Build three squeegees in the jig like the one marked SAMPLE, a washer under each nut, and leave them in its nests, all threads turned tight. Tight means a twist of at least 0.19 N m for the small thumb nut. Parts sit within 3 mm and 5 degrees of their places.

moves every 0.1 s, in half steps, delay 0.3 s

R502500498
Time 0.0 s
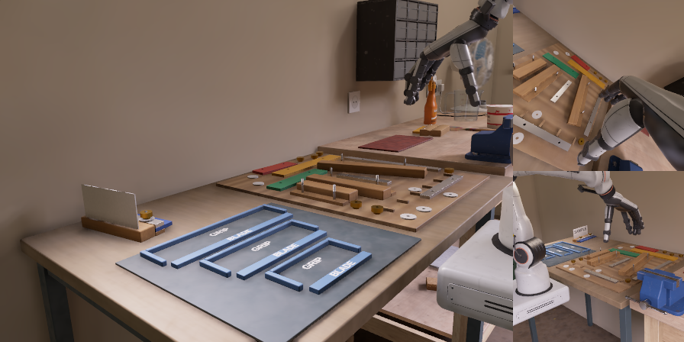C513 R616527528500600501427500568136t521484675i530648677m506649678r482650673l460647646e622454406

hold
Ri501500500m501500500r500485502l500497502
R504502496i503500500m502500500r501441491l502469509
Ri503500500m503500500r502417458l509424494
Rr503430425l510414454
Rr502469435l506446436
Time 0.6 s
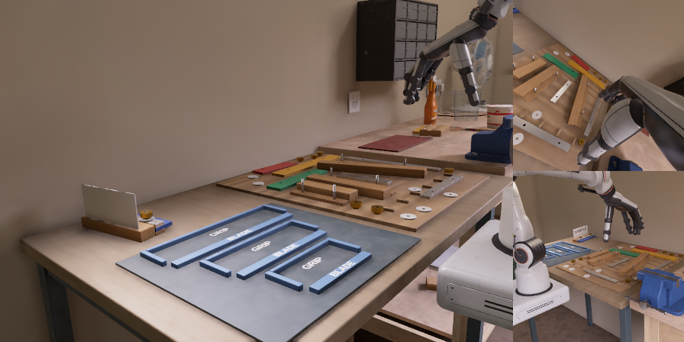C513 R616527528500600501427500568136t521485675i531648677m507649678r482625674l461638650e622454406

Rl501487452
Ri501500500r501500491l499502479
Ri501498501r501500497l501502491
R498506496t500506501i500491501m500494500
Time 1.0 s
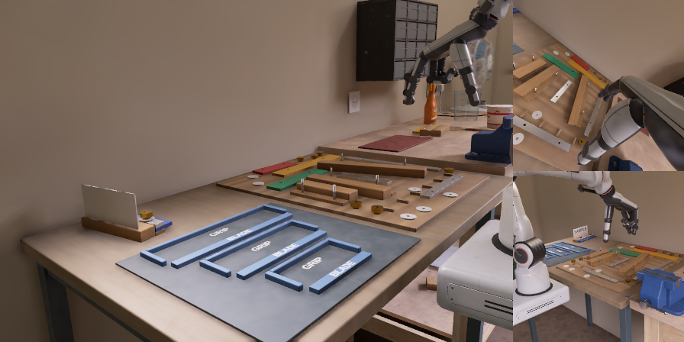C513 R616527528501600501427500568136t521484675i533648677m509649678r485557597l469554593e622454406

R488510495500502500500t500511502i500486501m500488500
R468518491500504500500t500512501i500488500m500488500
R448528488500506500500t500513500i500490499m500488500
R429538485500506502500t500510500i500489500m500488500
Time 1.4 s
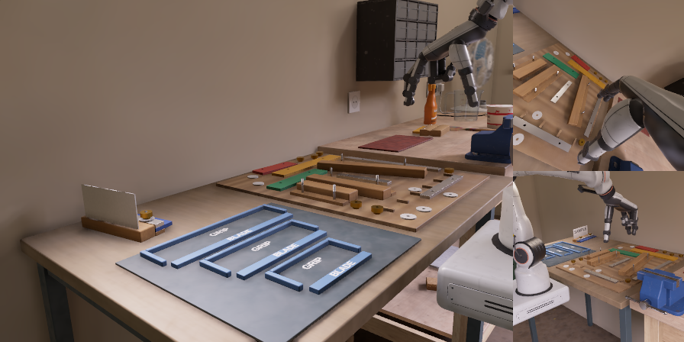C513 R614528528501600500427500569129t521490676i533638679m509643678r486557594l470556585e622454405

R413544482502508502500t500511500i500488500m500488500
R407548480502510502500t500512500i500487500m500488500
R403548478502510502500t500510500i500488500m500488500
R403550480502510502500t500510500i500488500m500488500
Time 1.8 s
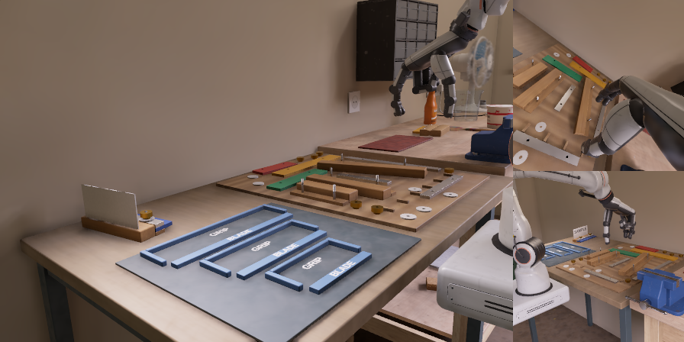C513 R599536526501600499431501572099t521505677i533624678m509627678r486557594l470556584e626455400

R405550480504510502500t500510500i500488500m500488500
R407548478504510504500t500510500i500495500m500488500
R411544478502512504500t500510500i500495500m500495500
R425534479502516504500t500509500i500497500m500495500
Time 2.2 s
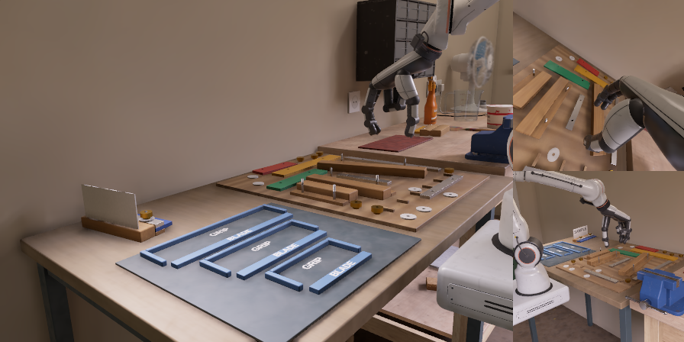C513 R578546522502600499437502578070t521519677i533608678m509611678r486557594l470556584e633455401

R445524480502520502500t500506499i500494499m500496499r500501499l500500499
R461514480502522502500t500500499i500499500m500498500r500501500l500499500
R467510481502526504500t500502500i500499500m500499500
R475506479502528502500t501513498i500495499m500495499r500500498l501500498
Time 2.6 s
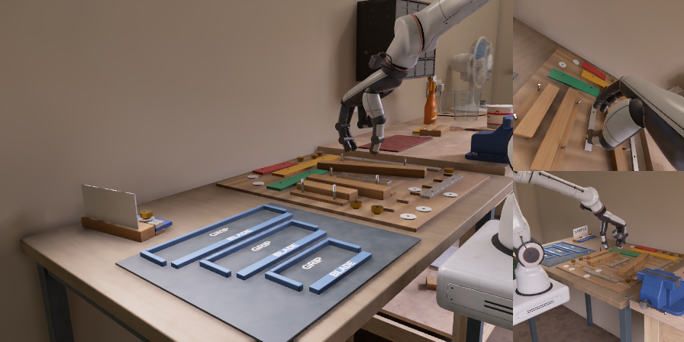C513 R561554518501600499447501585051t522530677i533602678m509603678r486557593l470556584e637454407

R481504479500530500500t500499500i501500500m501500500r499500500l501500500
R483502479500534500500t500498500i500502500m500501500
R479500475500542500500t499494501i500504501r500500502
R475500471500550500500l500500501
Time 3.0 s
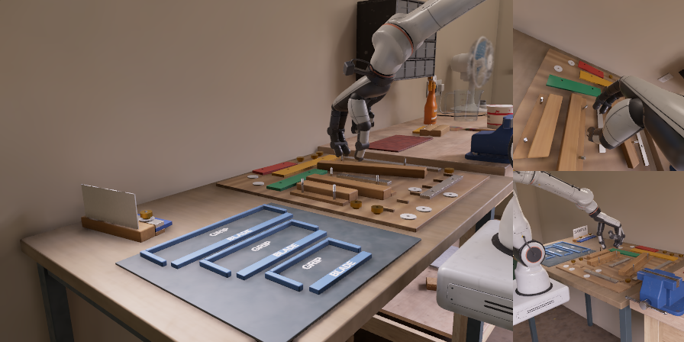C513 R555556514500600500466500594041t522537675i534598677m509599677r486557592l470555583e640454410

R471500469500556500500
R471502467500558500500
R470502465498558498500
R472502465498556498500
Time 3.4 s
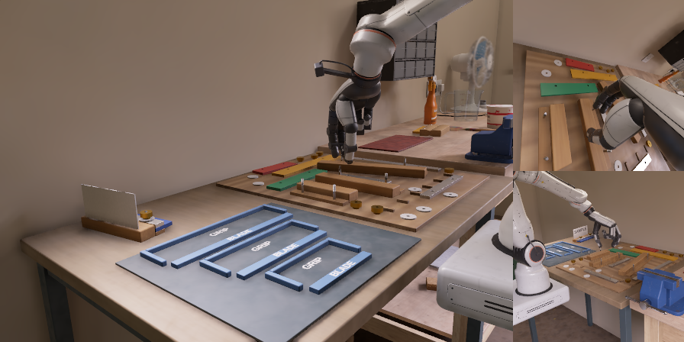C513 R549555508499600501502499600050t521531676i534602678m509602678r486557594l470555585e637453417

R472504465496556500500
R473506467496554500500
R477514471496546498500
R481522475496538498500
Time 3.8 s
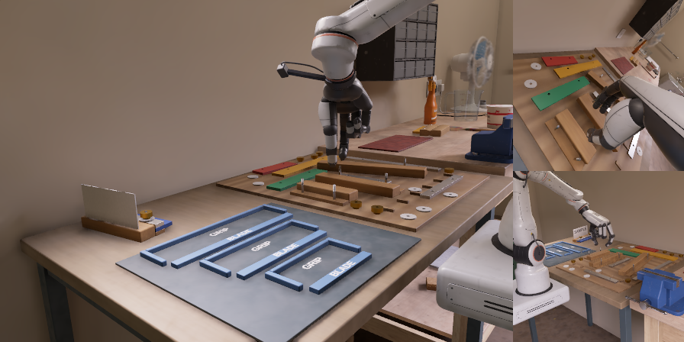C513 R543555502499600502539499592050t521531676i534602678m509602678r486557594l470555585e628452424

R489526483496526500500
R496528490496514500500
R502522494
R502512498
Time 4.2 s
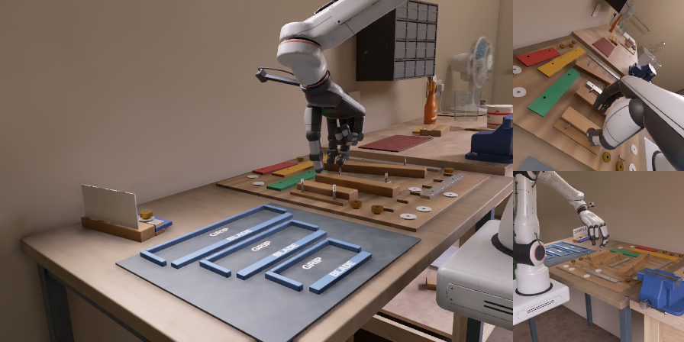C513 R538559496500600501568499574050t521531676i534602678m509602678r486557594l470555585e612453430

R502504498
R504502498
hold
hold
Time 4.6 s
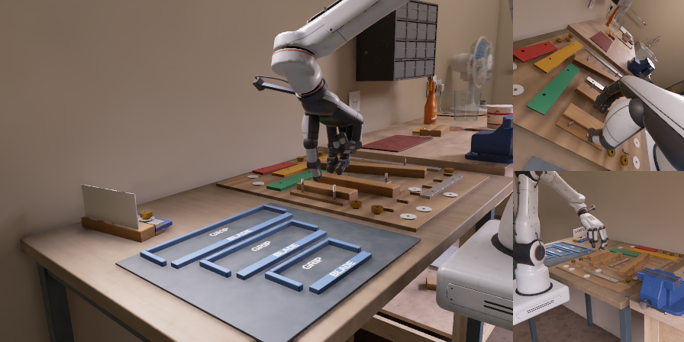C513 R537562496500600500569500572050t521531676i534602678m509602678r486557594l470555585e609454431

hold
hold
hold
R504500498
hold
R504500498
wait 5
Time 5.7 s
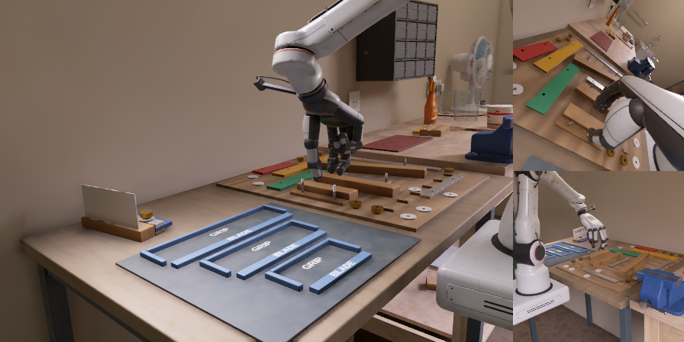C513 R538562496500600500569500572050t521531676i534602678m509602678r486557594l470555585e610454431

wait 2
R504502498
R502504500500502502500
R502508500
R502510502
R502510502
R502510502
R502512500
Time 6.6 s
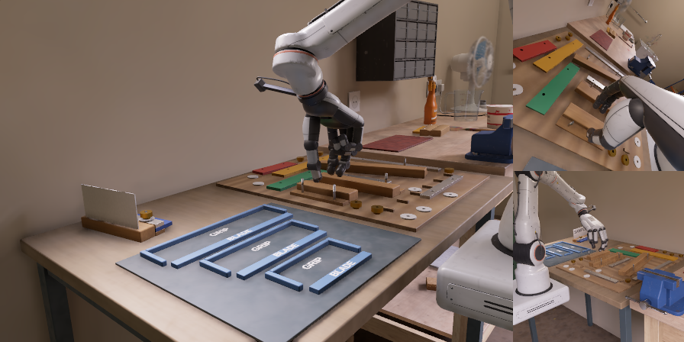C513 R538563496499600500570501572050t521531676i534602678m509602678r486557594l470555585e609454431

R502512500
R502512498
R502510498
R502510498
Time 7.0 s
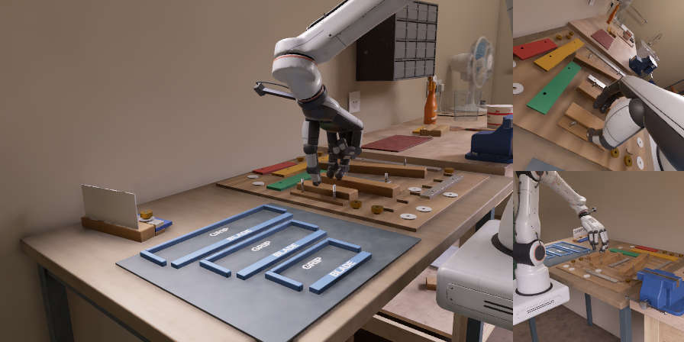C513 R537566497500600500570500572050t521531676i534602678m509602678r486557594l470555585e608454432

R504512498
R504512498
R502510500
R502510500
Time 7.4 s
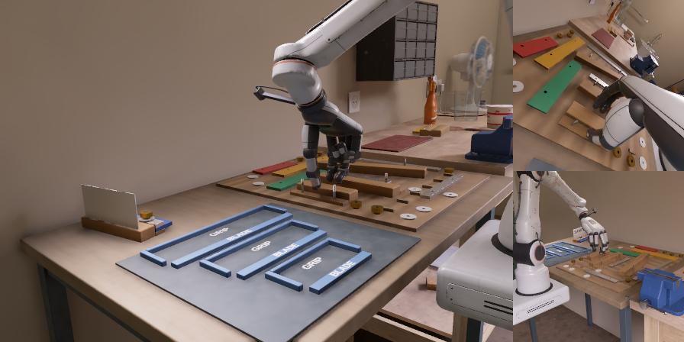C513 R537568497500600500570500572050t521531676i534602678m509602678r486557594l470555585e607454432

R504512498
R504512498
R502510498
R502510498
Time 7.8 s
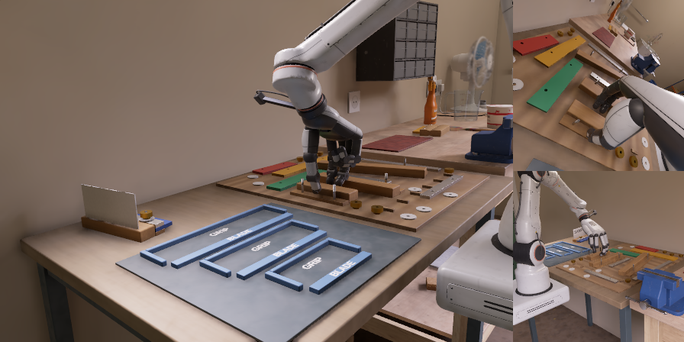C513 R537570497499600500570500572050t521531676i534602678m509602678r486557594l470555585e606455433

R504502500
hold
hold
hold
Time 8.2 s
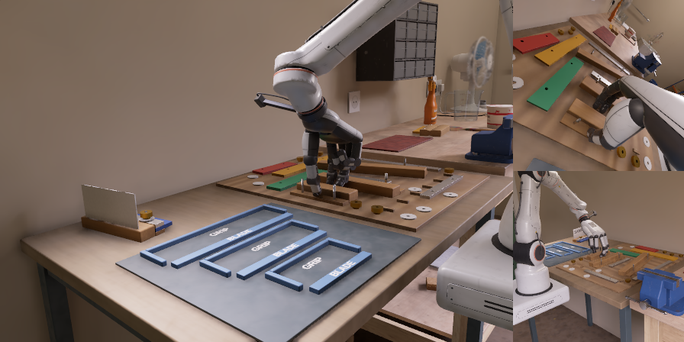C513 R537571497499600499570501572050t521531676i534602678m509602678r486557594l470555585e606455433

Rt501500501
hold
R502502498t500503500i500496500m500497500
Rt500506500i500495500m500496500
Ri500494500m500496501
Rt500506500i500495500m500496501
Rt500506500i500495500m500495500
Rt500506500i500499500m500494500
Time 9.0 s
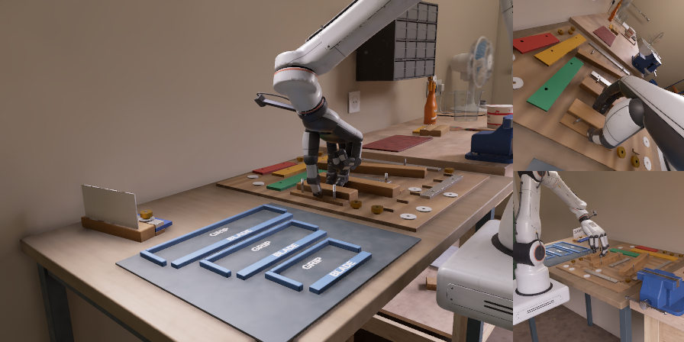C513 R537571497499600500570501572045t521533677i534598678m509599678r486557594l470555585e606455433

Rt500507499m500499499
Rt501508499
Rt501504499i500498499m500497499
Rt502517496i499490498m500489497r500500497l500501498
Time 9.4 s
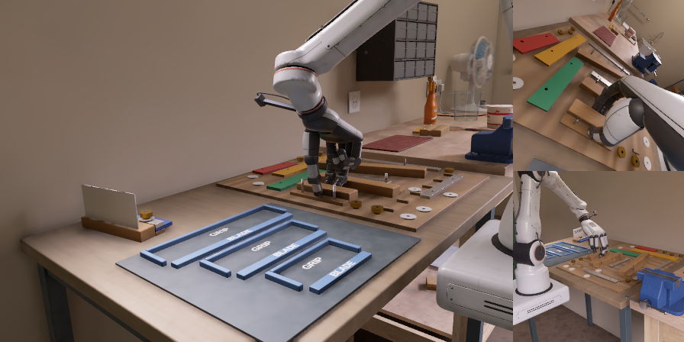C513 R537571497499600499570501572038t521536677i534596679m509595679r486557594l470555585e606455433

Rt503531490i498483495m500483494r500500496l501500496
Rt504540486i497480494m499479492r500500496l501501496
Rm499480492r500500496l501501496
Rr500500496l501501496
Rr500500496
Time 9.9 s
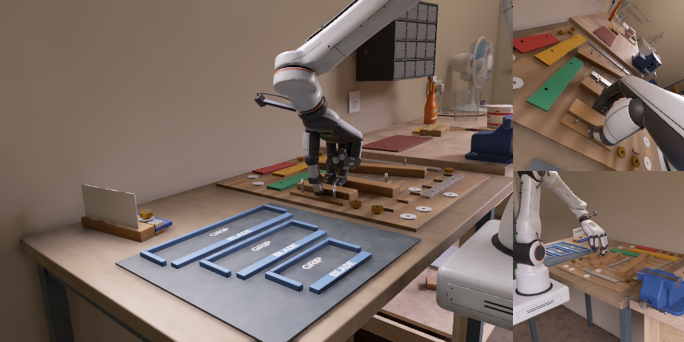C513 R537571497499600499570501572033t521539677i534594678m509594678r486557591l470555582e606455433

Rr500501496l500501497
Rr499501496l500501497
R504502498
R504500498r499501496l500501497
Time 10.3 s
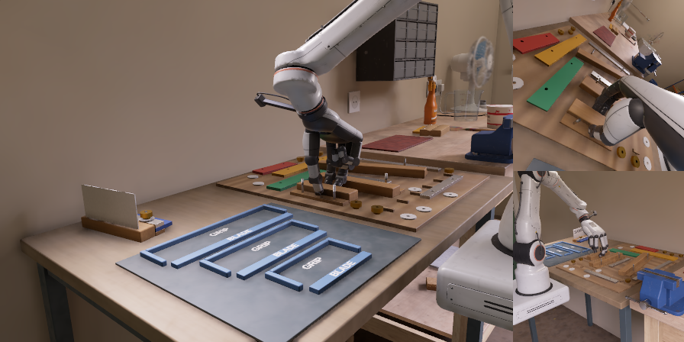C513 R537571497499600500570501572033t521540677i533594678m509594678r486557586l470557578e606455433

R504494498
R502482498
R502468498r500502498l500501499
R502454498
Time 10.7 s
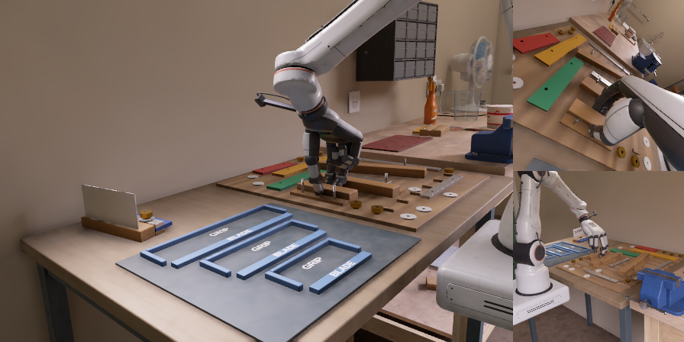C513 R537571497499600500570501572033t521540677i533594678m509594678r486558582l469558574e606455433

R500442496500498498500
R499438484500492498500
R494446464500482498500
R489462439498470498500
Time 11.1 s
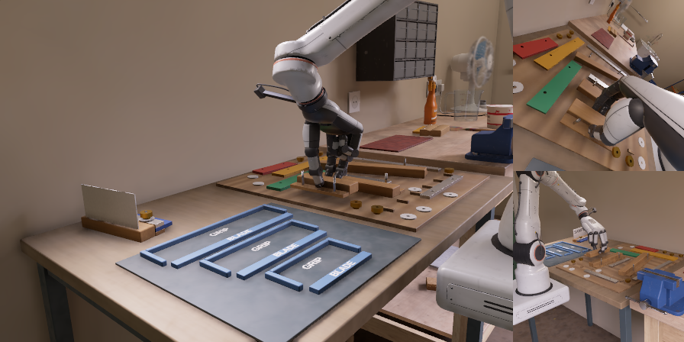C513 R537563496499600500570501572033t521540677i533594678m509594678r486560579l469559572e610454431

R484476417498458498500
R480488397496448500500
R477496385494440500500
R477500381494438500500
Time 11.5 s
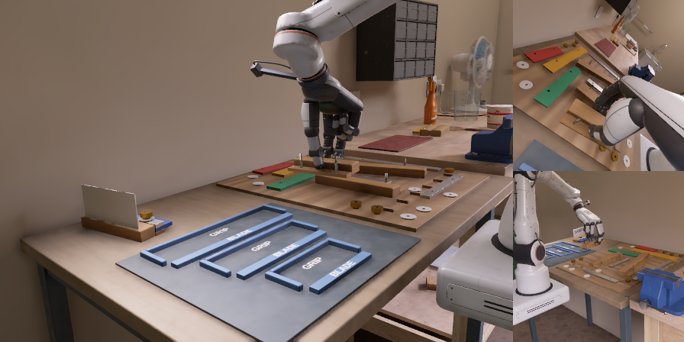C513 R535553487501600500556500583033t521540677i533594678m509594678r486560579l469559572e619452426

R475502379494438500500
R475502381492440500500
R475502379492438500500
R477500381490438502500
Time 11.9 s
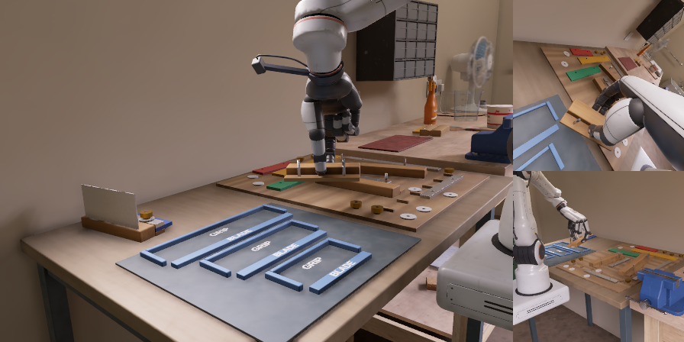C513 R530552462503600499515501599033t521540677i533594678m509594678r486560579l469559572e630452425

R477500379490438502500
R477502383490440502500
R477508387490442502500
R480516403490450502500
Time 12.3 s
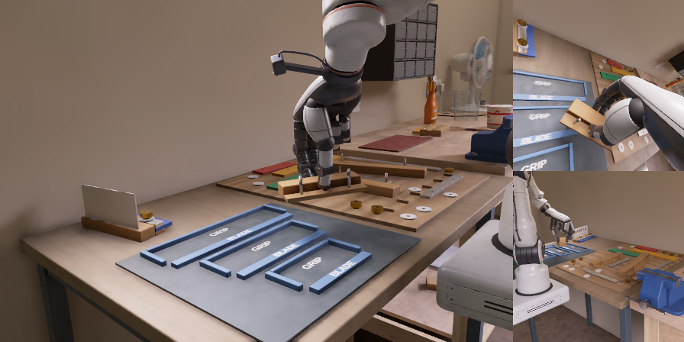C513 R524552436505600497468504595033t521540677i533594678m509594678r486560579l469559572e636452427

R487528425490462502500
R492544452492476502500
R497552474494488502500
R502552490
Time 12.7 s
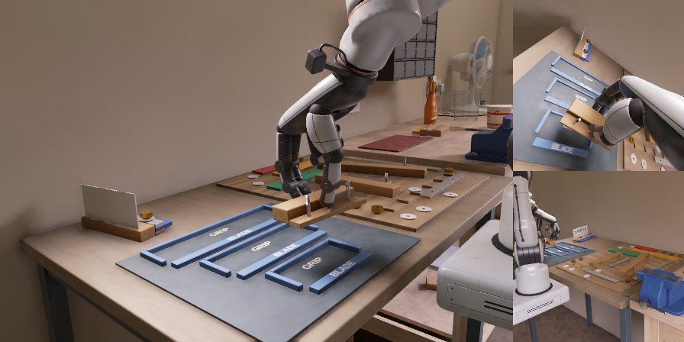C513 R519554414507600496434508575033t521540677i533594678m509594678r486560579l469559572e634452428

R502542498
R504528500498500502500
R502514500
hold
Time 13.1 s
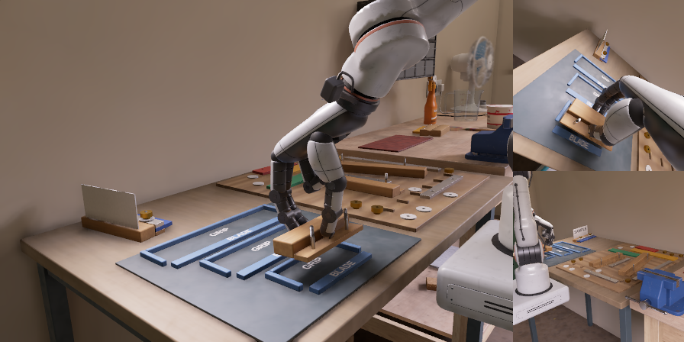C513 R518564409507600494427509568033t521540677i533594678m509594678r486560579l469559572e630452426

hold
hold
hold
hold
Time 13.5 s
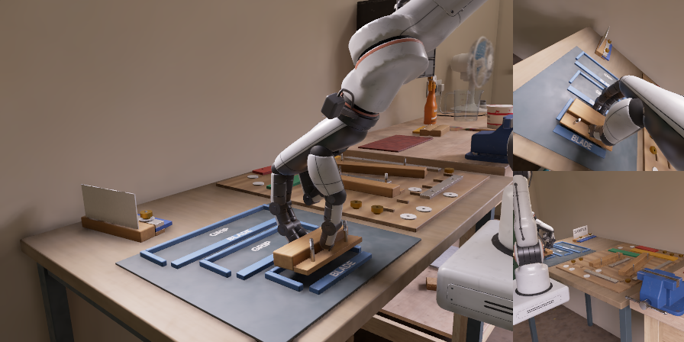C513 R518567409507600493427509568033t521540677i533594678m509594678r486560579l469559572e630452426

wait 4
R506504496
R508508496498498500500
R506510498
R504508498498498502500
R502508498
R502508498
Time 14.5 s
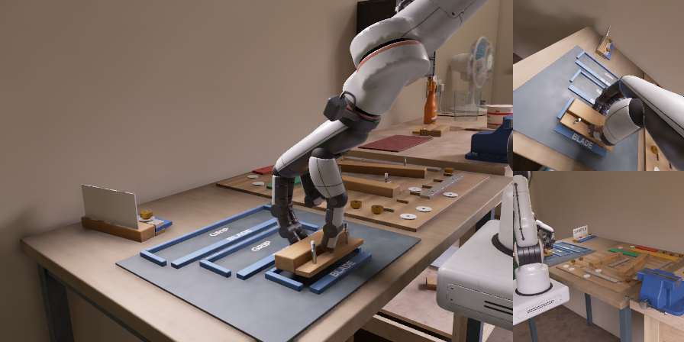C513 R518568409507599492427510567033t521540677i533594678m509594678r486560579l469559572e630452426

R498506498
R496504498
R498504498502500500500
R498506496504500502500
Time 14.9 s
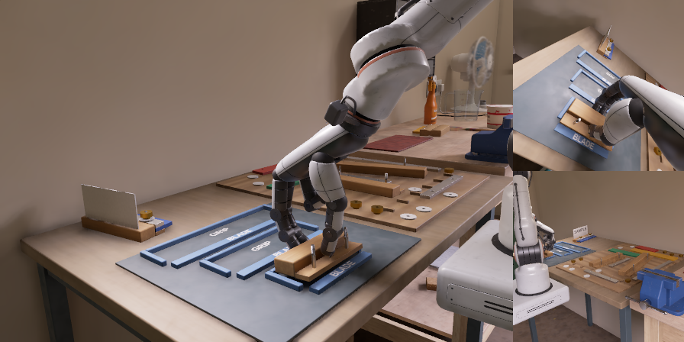C513 R518570409506599492426510567033t521540677i533594678m509594678r486560579l469559572e629452426

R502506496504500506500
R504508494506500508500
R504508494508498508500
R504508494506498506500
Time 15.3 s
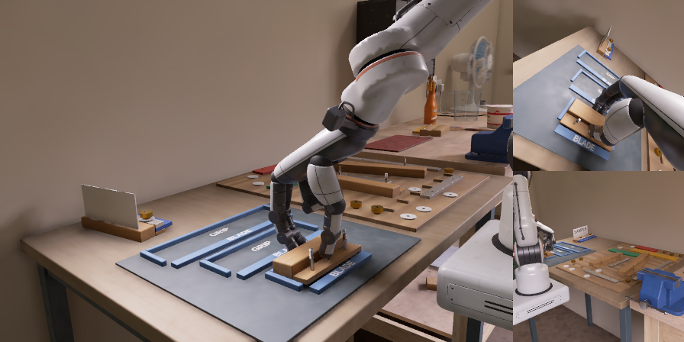C513 R517571409505600494426508567033t521539677i533593678m509593678r486560579l469559572e628452425

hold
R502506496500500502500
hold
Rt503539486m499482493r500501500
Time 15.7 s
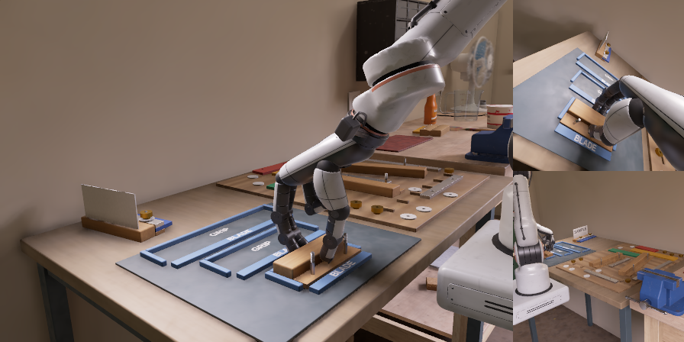C513 R518571409500600498426501567033t521539677i533593678m509593678r486560579l469559572e628452425

hold
R502504498
R504504498t502530490i499486496m500486495
R506502500t501510498i500495499m500495499
Rt500499500i500501500m500501500
Rt500499500
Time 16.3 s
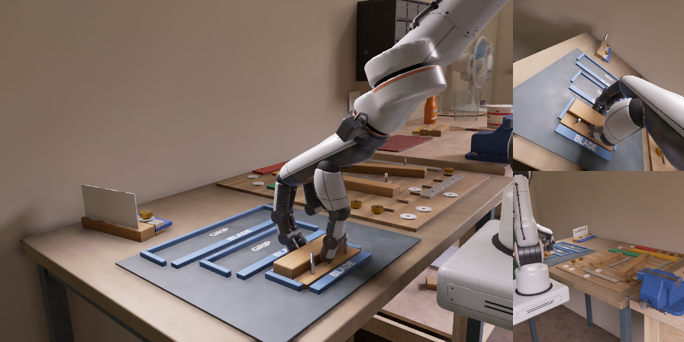C513 R518572409500600498426501567033t521539677i533593678m508593678r486561580l469559572e629452425

Rt500499500i499502500m500502500
R504500498t500499500i500503500m500503500
Rt500495499i500506500m500507500r500499502l500499502
Rt500494499m500508500r500500505l500500504
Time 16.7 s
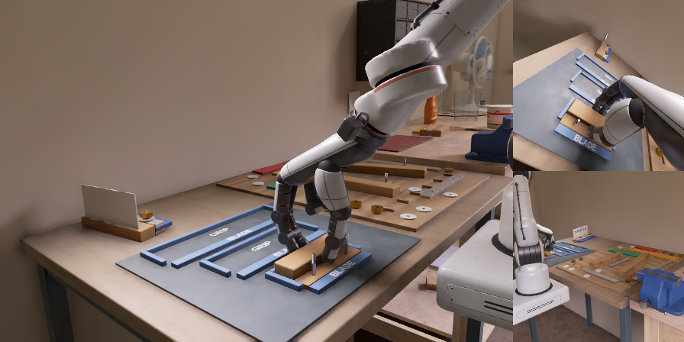C513 R518572409500600498426501567038t521536677i533595678m508594677r486561580l469559572e629452426

R504500498t500497499i500503500m500504500r500498505l500499505
R504492498r500495506l501497508
R504482498502500500500t501501500m500499500r500497506
R504466498r500498505l501499503
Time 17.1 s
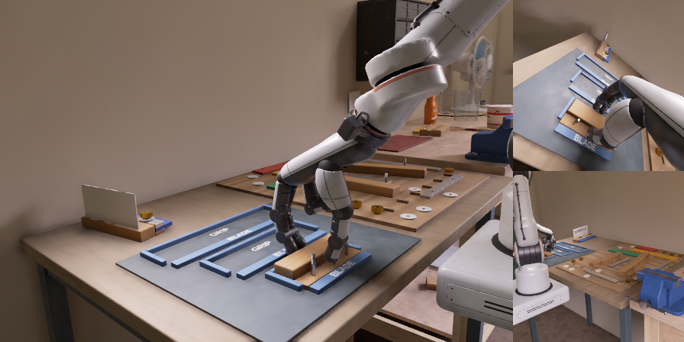C513 R518571409500600498426501567049t521531676i533601678m508602678r486560584l468559576e629452426

R502452500502498498500l501500502
R500446508502490498500t500501500r500500503l501500502
R495450520502480500500t500499500i501501500m500501500
R490464536500468500500r500501502l500499502
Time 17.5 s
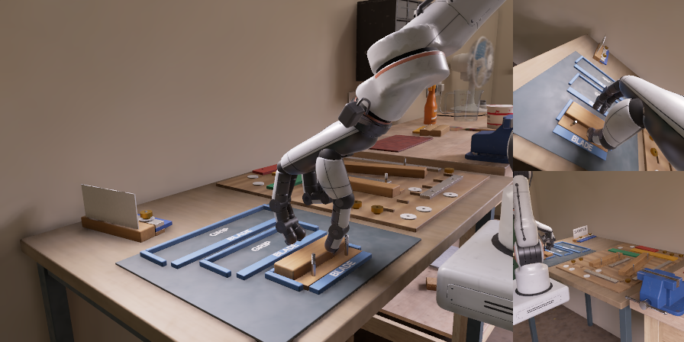C513 R518566409499600499426500567048t521531676i533601678m508601678r486556590l469556582e631452427

R488478548500458500500i500501500r500501502
R490490550500458500500
R496496544500464502500
R498500540500468504500
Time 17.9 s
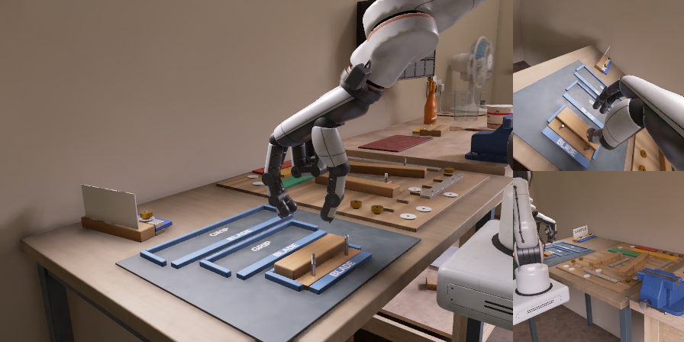C513 R515556416501600499412501548050t521531676i534602678m508602678r486557593l469555585e642453429

R500500540500470504500
R506502542500474502500
R512500543500478502500
R514500543500480502500
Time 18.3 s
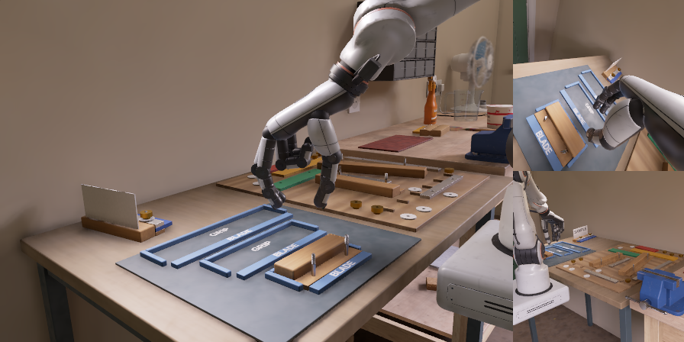C513 R514555426501600499403501523050t521531676i533602678m508602678r486557594l469555585e647454426

R518500543502478502500
R522502547502478500500
R528500549500480500500
R530500551500480500500
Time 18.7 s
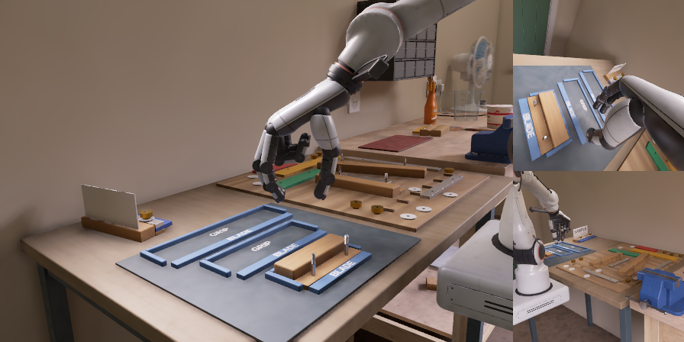C513 R516555436500600500400500506050t521531676i533602678m508602678r486557594l469555585e649455421

R532500555500480500500
R535500566500476500500
R541500572502474500500
R546500582502470498500
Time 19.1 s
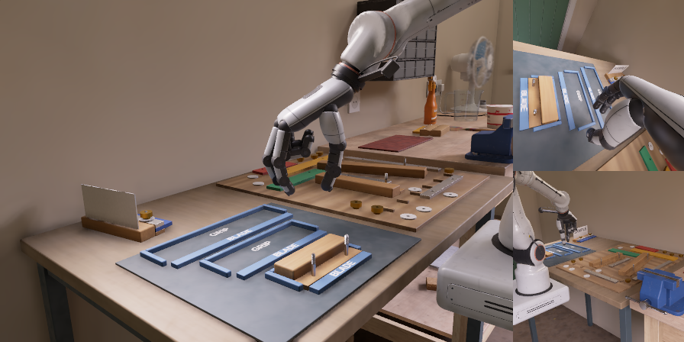C513 R522556448500600499400500491050t521531676i533602678m508602678r486557594l469555585e648455415

R552500596500466498500
R557502607500462498500
R559504609500460496500
R559506607500460494500
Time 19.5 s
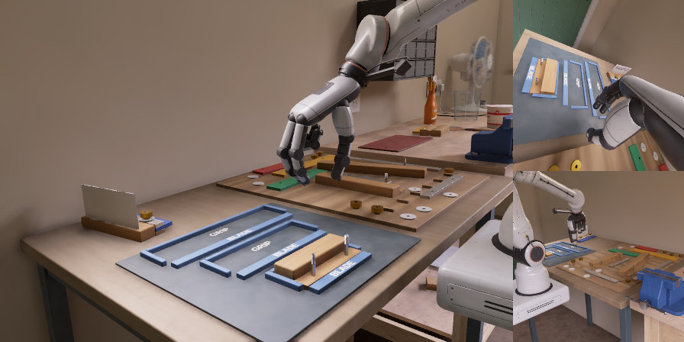C513 R531555466498600500405498469050t521531676i533602678m508602678r486557594l469555585e638453414

R560506605500462494500
R556510599500466494500
R548518584500470494500
R535526560502478494500
